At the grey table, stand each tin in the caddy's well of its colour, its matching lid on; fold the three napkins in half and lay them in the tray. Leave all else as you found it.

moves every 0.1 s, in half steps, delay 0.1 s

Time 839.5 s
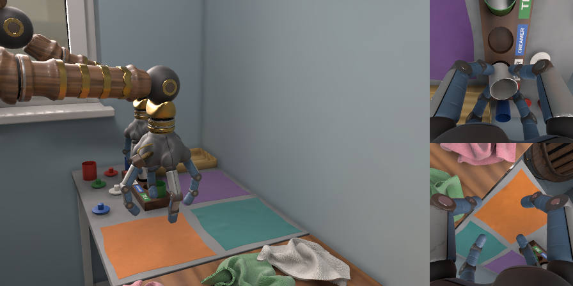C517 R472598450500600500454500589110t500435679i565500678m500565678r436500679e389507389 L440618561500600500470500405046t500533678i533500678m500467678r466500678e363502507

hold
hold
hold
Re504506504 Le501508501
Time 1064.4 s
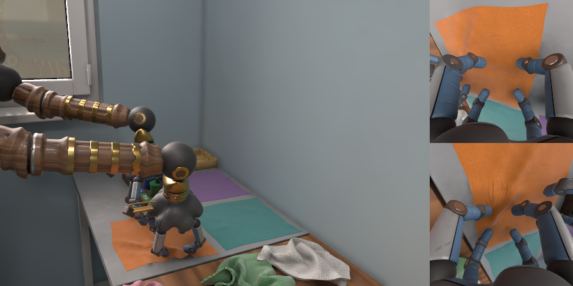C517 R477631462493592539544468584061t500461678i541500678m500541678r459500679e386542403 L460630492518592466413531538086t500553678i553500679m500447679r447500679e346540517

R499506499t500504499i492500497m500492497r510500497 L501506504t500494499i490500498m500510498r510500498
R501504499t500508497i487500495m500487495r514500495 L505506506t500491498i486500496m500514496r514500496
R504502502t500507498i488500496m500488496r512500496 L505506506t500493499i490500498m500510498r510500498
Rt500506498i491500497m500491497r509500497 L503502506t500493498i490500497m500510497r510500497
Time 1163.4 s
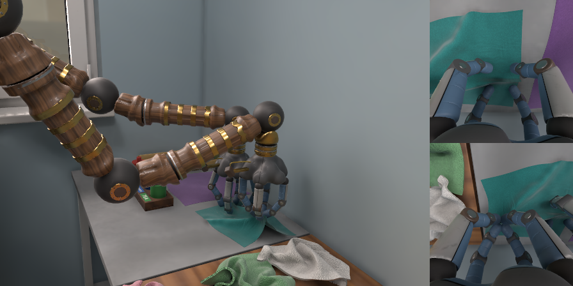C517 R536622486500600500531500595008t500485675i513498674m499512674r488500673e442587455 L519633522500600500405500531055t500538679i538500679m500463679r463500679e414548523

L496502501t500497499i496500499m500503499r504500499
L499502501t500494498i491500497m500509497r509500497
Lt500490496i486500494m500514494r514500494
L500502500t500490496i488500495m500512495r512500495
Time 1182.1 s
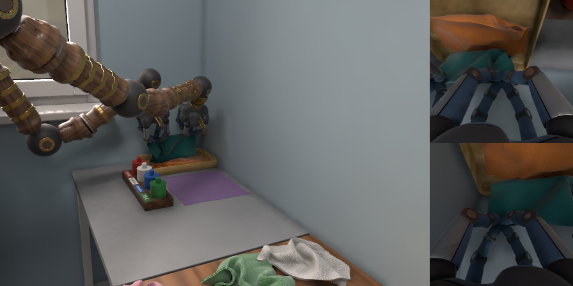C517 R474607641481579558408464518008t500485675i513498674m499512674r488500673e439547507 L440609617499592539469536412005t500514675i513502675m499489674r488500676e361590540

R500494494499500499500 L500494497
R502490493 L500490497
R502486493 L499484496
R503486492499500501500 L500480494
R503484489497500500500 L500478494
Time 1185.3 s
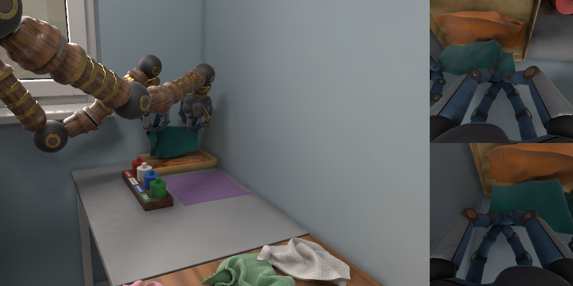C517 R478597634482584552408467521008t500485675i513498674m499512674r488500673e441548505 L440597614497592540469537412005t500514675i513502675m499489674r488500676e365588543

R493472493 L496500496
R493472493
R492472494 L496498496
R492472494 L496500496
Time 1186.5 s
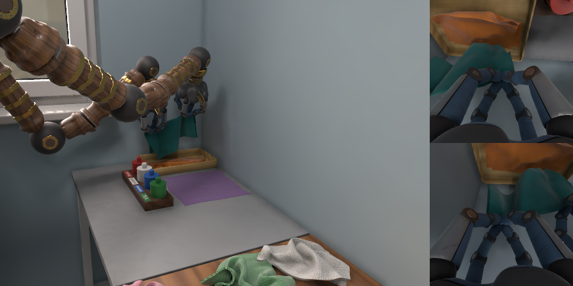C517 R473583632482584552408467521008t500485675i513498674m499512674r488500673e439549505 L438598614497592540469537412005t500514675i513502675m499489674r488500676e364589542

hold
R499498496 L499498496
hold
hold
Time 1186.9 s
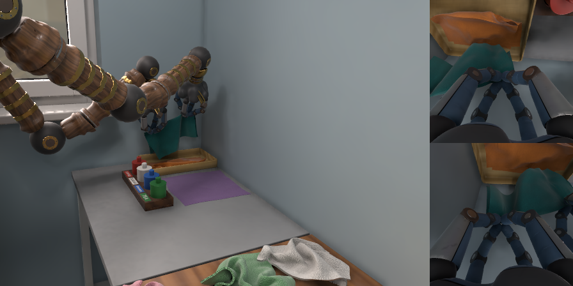C517 R473583632482584552408467521008t500485675i513498674m499512674r488500673e439550505 L438598613497592540469537412005t500514675i513502675m499489674r488500676e364589541

hold
R501500499
R503504500
R504510499 L501498499
R504514499
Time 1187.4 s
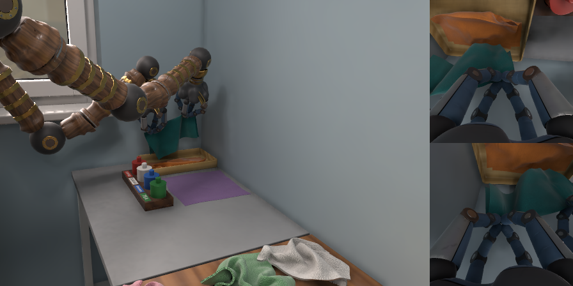C517 R474585632482584552408467521008t500485675i513498674m499512674r488500673e439549505 L438598614497592540469537412005t500514675i513502675m499489674r488500676e364589542

R506514500 L501498499
R507514499 L501498499
R507516499 L501498499
R504518499 L501498499
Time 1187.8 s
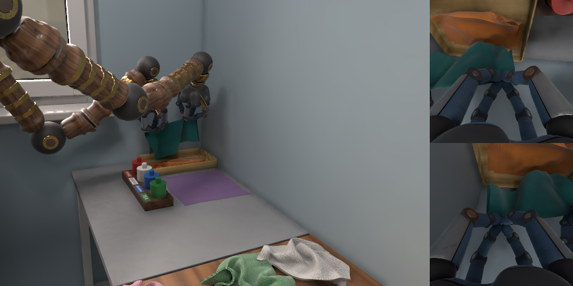C517 R475588633482584552408467521008t500485675i513498674m499512674r488500673e439549506 L439598614497592540469537412005t500514675i513502675m499489674r488500676e364588542

R504516499 L501496499
R504514499 L501496499
R501510499 L501498499
R501508499
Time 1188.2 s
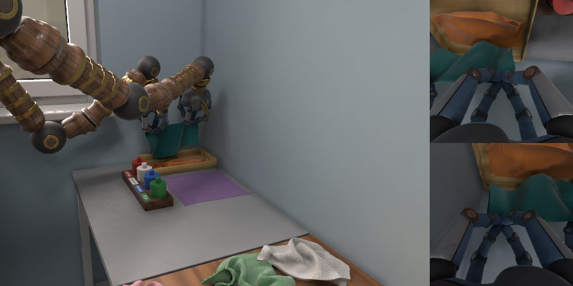C517 R477592633482584551408467521008t500485675i513498674m499512674r488500673e440548506 L439598614497592540469537412005t500514675i513502675m499489674r488500676e364588542

L500498497
hold
R499498496
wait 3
R494498497 L496498498503500500500
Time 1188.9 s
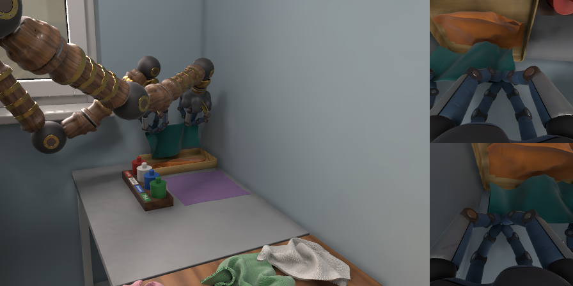C517 R477593634482584552408467521008t500485675i513498674m499512674r488500673e440548506 L439598614497592540469537412005t500514675i513502675m499489674r488500676e364588542

R490498498503500500500 L492498500506500500500
R486498500507502499500 L486498500507500499500
R483496502507502499500 L482498501509500497500
R480498502506500497500 L482500501510500499500
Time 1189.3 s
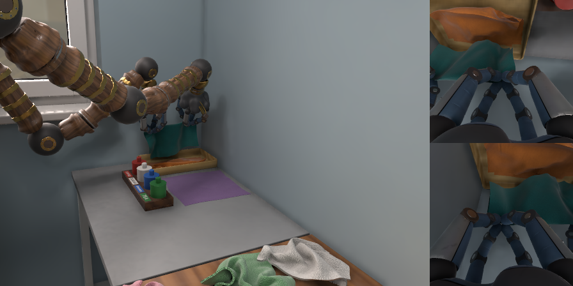C517 R475593634483582554408467521008t500485675i513498674m499512674r488500673e439551505 L437598615498590543469541414005t500514675i513502675m499489674r488500676e362589541

R482498501506500497500 L483500502510500499500
R484498501507502499500 L484500501507500499500
R487500501 L486498500507502499500
R489500500504500499500 L489500500
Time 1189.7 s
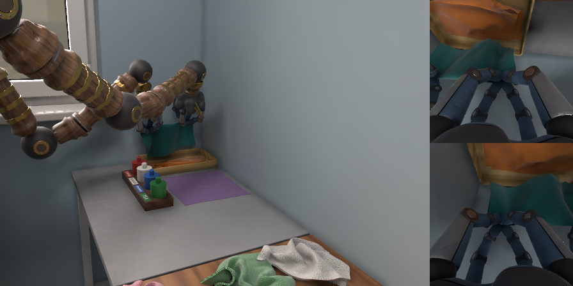C517 R471593636484580558408468520008t500485675i513498674m499512674r488500673e435555503 L433598616499587550469547417005t500514675i513502675m499489674r488500676e357593538

R489498500 L490500498503500500500
L493500498
R496500496 L496502498
R497506494 L497506497
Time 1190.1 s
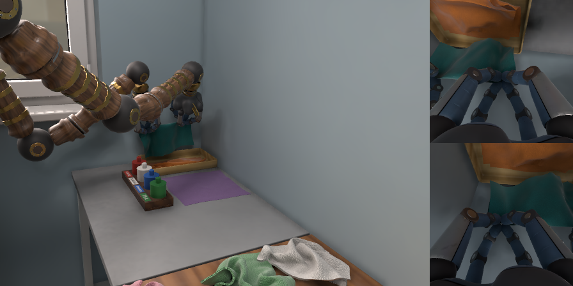C517 R469593636485579559407468519008t500485675i513498674m499512674r488500673e434557502 L432599616499586551469548418005t500514675i513502675m499489674r488500676e355593537

R496510496 L496510496499500499500
R497510497 L499512496
R499510496499502499500 L499512496497500497500
R499510496 L499510496
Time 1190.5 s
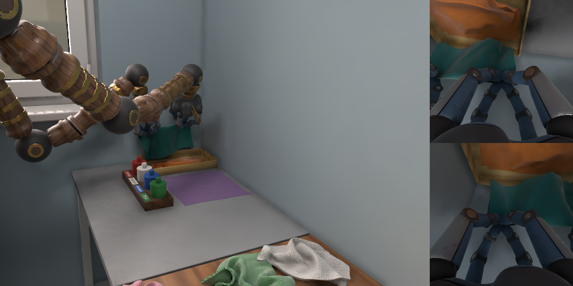C517 R469596636485580559407468520008t500485675i513498674m499512674r488500673e434558501 L431601616500587550470547417005t500514675i513502675m499489674r488500676e354594536

R499506496499500499500 L500506497499500499500
R500500497 L500502497
hold
R500498497
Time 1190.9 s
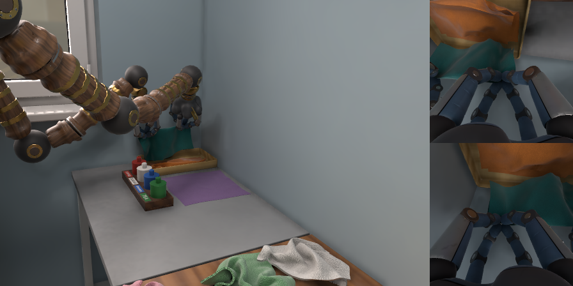C517 R469598636486580558407469520008t500485675i513498674m499512674r488500673e434558502 L431603616501587549470547417005t500514675i513502675m499489674r488500676e353594536

hold
hold
hold
hold
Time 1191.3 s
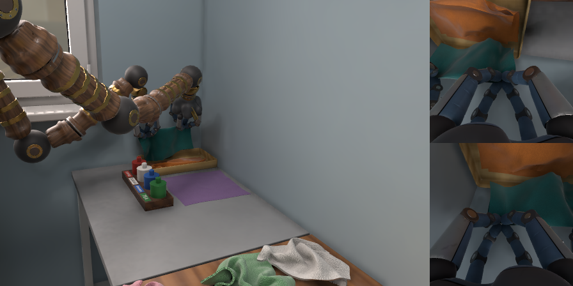C517 R469598636486580558407469520008t500485675i513498674m499512674r488500673e434558502 L431603616501587549470547417005t500514675i513502675m499489674r488500676e353594536

R502498496 L503498494497500500500
R506498495499500499500 L507498493
R510500493497500500500 L513500490494500500500
R512502492494500500500 L516502488490500501500
R513504490494500500500 L517502486490500501500
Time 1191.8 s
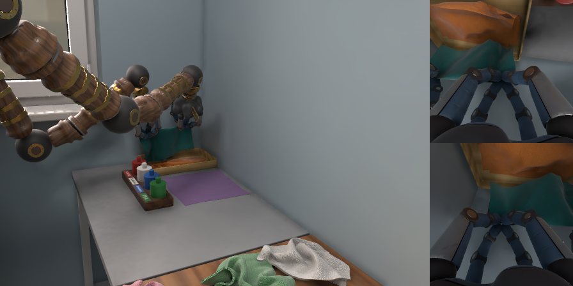C517 R470598635486581556407470521008t500485675i513498674m499512674r488500673e435556502 L433603614501589545470543415005t500514675i513502675m499489674r488500676e356593537

R513502490494500500500 L517500486490500501500
R513500490493500498500 L519500485490502501500
R516500491493500498500 L519502485490502498500
R516502491493500498500 L519502485490500498500
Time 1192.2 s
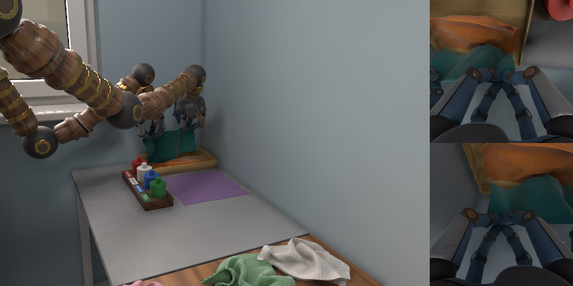C517 R473599634487584552407471522008t500485675i513498674m499512674r488500673e437553504 L438604612500592538469536412005t500514675i513502675m499489674r488500676e360591539

R514502489492500497500 L517502486492500500500
R516502488492500497500 L519502485492500500500
R516502488492500497500 L517502486490500498500
R514502489492500497500 L517502486490500498500
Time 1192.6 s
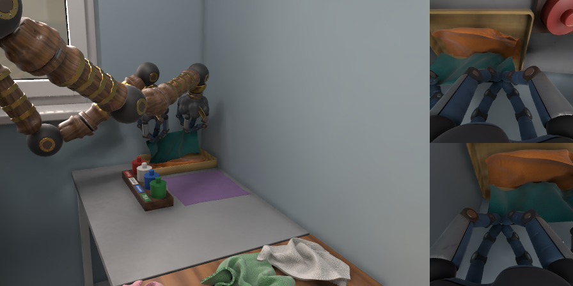C517 R477601632488588547406474524008t500485675i513498674m499512674r488500673e439549505 L442605609501595531470530410005t500514675i513502675m499489674r488500676e363589540

R513500490493500498500 L516502488493500498500
R510502490494500500500 L512502489496500498500
R506500492496500498500 L509500492496500498500
hold
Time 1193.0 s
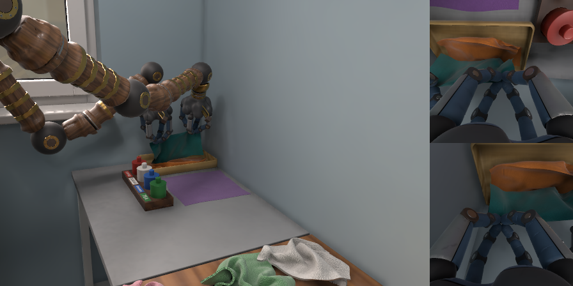C517 R480602630489590542406477525008t500485675i513498674m499512674r488500673e441546507 L445606606502596526470526408005t500514675i512502675m499489674r488500676e365588541

hold
hold
hold
R500492494 L499492496503500500500
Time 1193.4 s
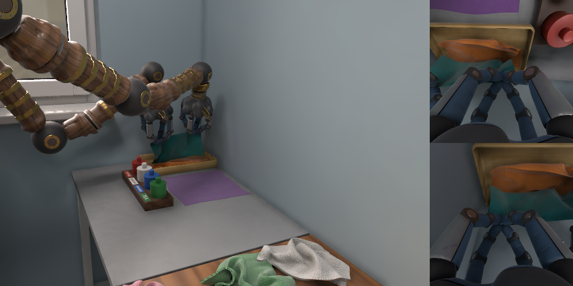C517 R480602630489590542406477525008t500485675i513498674m499512674r488500673e441545507 L446606606502597526470525408005t500514675i512502675m499489674r488500676e365588541

R502484490503500500500 L499484493506500497500
R503476486506500500500 L502474490507502496500
R506470483507500502500 L502468487509502495500
R508470479506500500500 L502468484509500495500
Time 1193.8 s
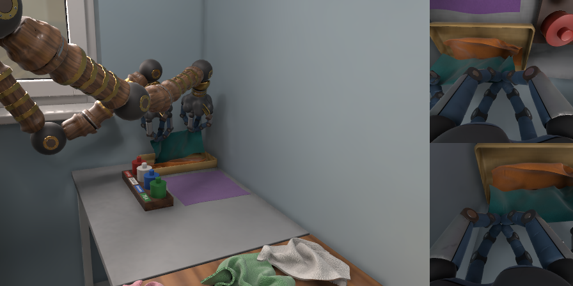C517 R481597628489589545406476525008t500485675i513498674m499512674r488500673e441549504 L446601605505595530470531410005t500514675i512502675m499489674r488500676e365589540

R508474479504500499500 L503472483509500495500
R506482478503500500500 L505478482506500495500
R508486476501500499500 L506484480504500493500
R511490473500500497500 L508488476503502492500
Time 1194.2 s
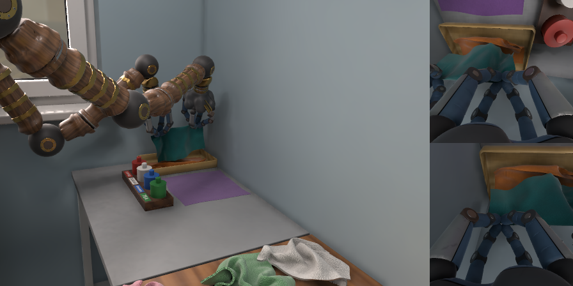C517 R483593624490588547406476524008t500485675i513498674m499512674r488500673e441553501 L447597602509593535472536411005t500514675i512502675m499489674r488500676e364589538

R512492469500500497500 L508490473502502493500
R515490466499502496500 L509492472502502493500
R515492466496502496500 L511492471500502492500
R512494466496500496500e502506496 L511492471499500493500
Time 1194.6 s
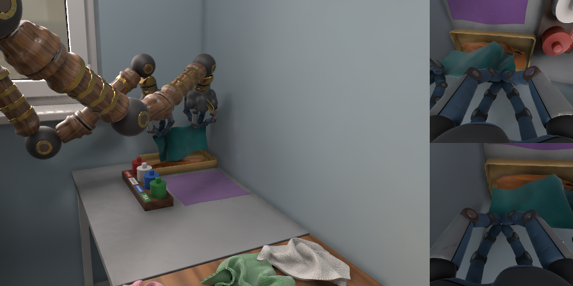C517 R486591617494589546405480526008t500485675i513498674m499512674r488500673e442558497 L450595596516592536473539412005t500514675i512502675m499489674r488500676e362591535

R515494466496500496500 L511494471499500493500
R514496468496500498500 L512496472497502494500
R514498468496500498500 L511498473497502497500
R514502471494500497500 L511502473497500497500
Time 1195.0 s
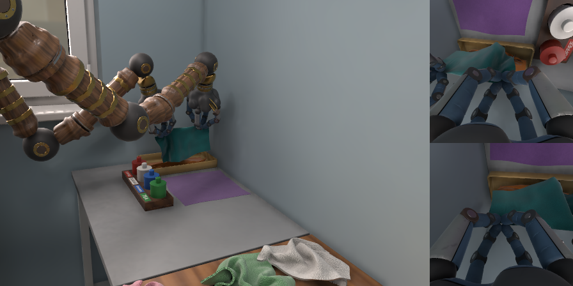C517 R489591611495590544405482526008t500485675i513498674m499512674r488500673e442560495 L452594591520592534474539412005t500514675i512502675m499489674r488500676e362592533

R512506472494500497500 L512506475496500498500
R511510473496502498500 L511510476494502500500
R512516475496502498500 L509516478494502500500
R511520476494500497500 L511518479493500501500
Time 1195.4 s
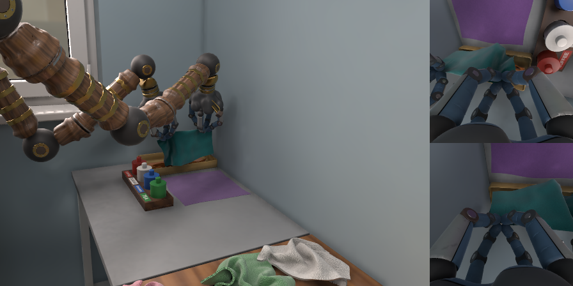C517 R493594604497592540405485528008t500485675i513498674m499512674r488500673e443563492 L455597585520593530473535410005t500514675i512502675m499489674r488500676e362592532

R509520478 L509518480494500503500
R506516483497500497500 L506516483496500501500
R505510487 L503512489496500501500
R500504494499500499500 L500504494
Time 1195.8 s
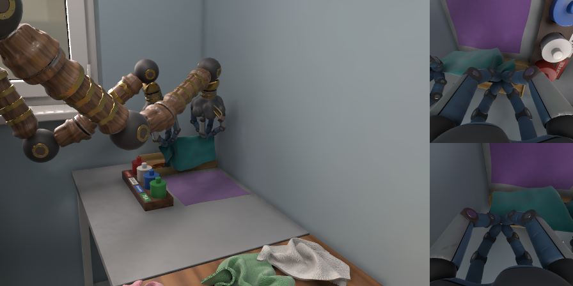C517 R495597601499593538405488528008t500485675i513498674m499512674r488500673e443565490 L457601582519594527473532409005t500514675i512502675m499489674r488500676e362592531

hold
hold
hold
hold
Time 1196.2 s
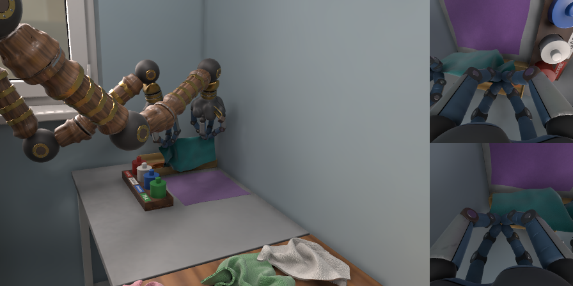C517 R495598601499593537405488528008t500485675i513498674m499512674r488500673e443565490 L457601581519595526473531409005t500514675i512502675m499489674r488500676e363592531

hold
R499500499 L497498500
hold
hold
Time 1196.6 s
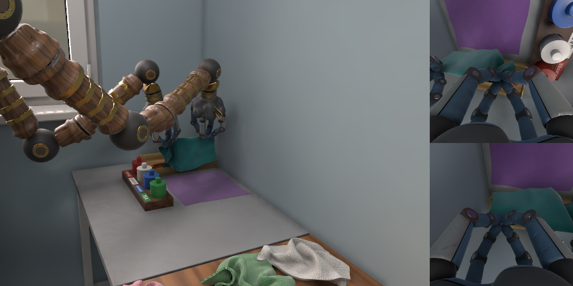C517 R495598601499593537405488528008t500485675i513498674m499512674r488500673e443565490 L457601581519595526473531409005t500514675i512502675m499489674r488500676e363592531

R499498499
hold
R499496499 L500498497
R500490494 L502494493501500499500
R500482489 L502488487
R501476483 L502484482502500496500
R501472480 L504482477
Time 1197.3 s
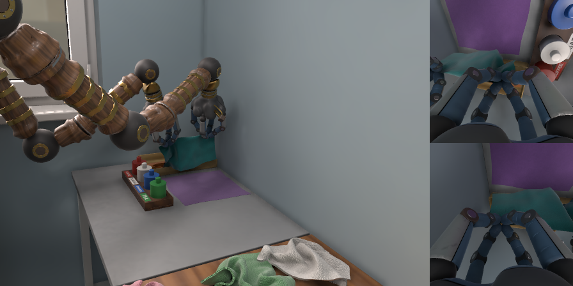C517 R495596599499593538405488528008t500485675i513498674m499512674r488500673e443565489 L457600580520594527473532409005t500514675i512502675m499489674r488500676e363592530

R502476479499500499500 L504486475500502497500
R503482480 L505492476500502497500
R505490482497500500500 L505496479499500499500
R503496483497500500500 L506500480497500497500
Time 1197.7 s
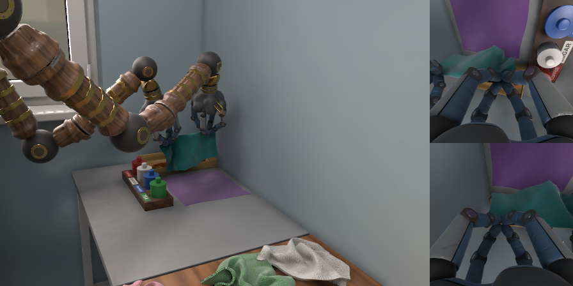C517 R496591595500593537405489528008t500485675i513498674m499512674r488500673e444566488 L459597575522594527473533409005t500514675i512502675m499489674r488500676e363592529

R502506484496500498500 L505510482496500498500
R500514486496500498500 L503518483494500500500
R500516489496500498500 L502516487
R502514493 L500512492497502500500
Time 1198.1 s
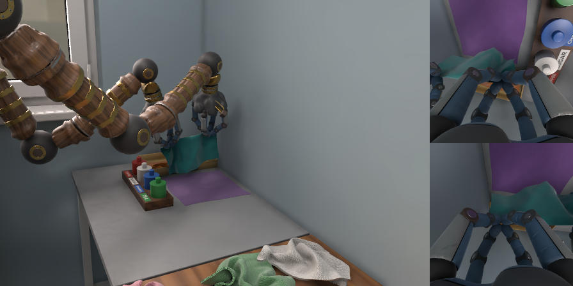C517 R497594592501594534405491528008t500485675i513498674m499512674r488500673e444567486 L460600571523594524474530408005t500514675i512502675m499489674r488500676e362593528

R499508496499500499500 L499506496
L499502499
R499498499
hold
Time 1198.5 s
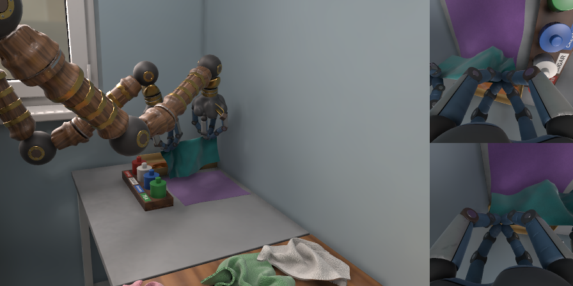C517 R497595591501594533404492528008t500485675i513498674m499512674r488500673e444568486 L460602571523595523473529408005t500514675i512502675m499489674r488500676e361593528

hold
hold
hold
hold
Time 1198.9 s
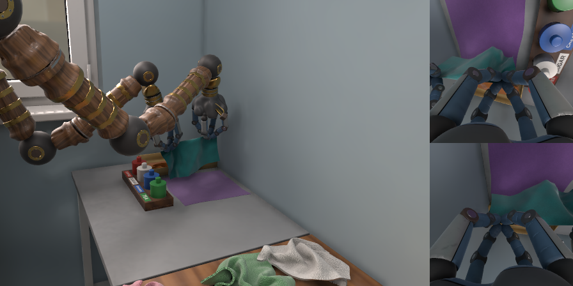C517 R497595591501594533404492528008t500485675i513498674m499512674r488500673e444568486 L460602571523595523473529408005t500514675i512502675m499489674r488500676e361593528

hold
hold
hold
hold
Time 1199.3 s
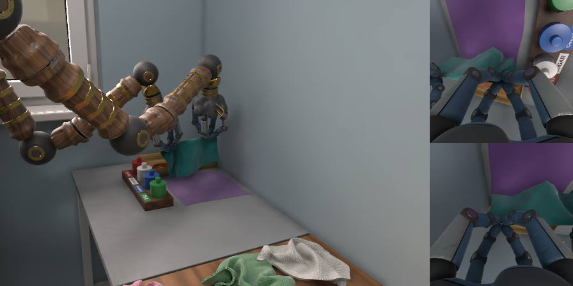C517 R497595591501594533404492528008t500485675i513498674m499512674r488500673e444568486 L460602571523595523473529408005t500514675i512502675m499489674r488500676e361593528

hold
hold
hold
hold
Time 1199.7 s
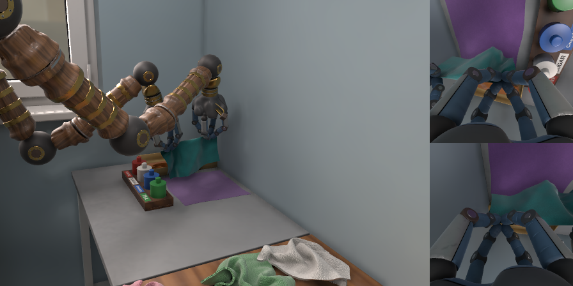C517 R497595591501594533404492528008t500485675i513498674m499512674r488500673e444568486 L460602571523595523473529408005t500514675i512502675m499489674r488500676e361593528

hold
R499502501 L497500503
R497508506 L497504506499500501500
R494514508 L497510511497500503500
R493516513 L495512515496500504500
